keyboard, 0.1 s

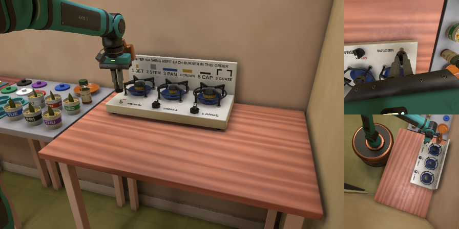R -217 397 970, 0 100 0, -99 0 15, 9. Camera 522, -1 48 88, 100 2 0

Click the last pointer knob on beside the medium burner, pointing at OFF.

> f4 x9
